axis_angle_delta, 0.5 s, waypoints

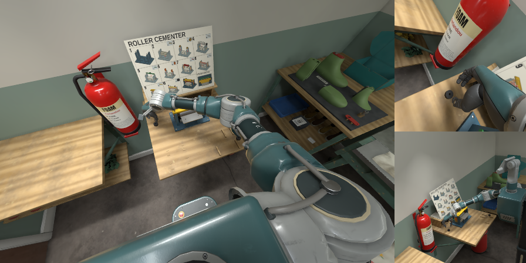R 634 74 72, 1 0 -100, 81 59 1, 36, tips 15 21 124, 24 73 125, 6 73 125, -10 40 66, -22 39 60. Base. Head -19 59. Camera 119 -24 690, 48 -16 -86, -32 -95 0

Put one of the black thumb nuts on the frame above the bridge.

position: 0.1 -0.1 -5.5; rotation: -0.89 0.46 -0.03 0.4; gripper: 3.7; thumb: 0.0 0.0 0.0; index: 0.0 0.0 0.0; middle: 0.0 0.0 0.0; ring: 0.0 0.0 0.0; little: 0.0 0.0 0.0
base: 0.0 0.0 0.0
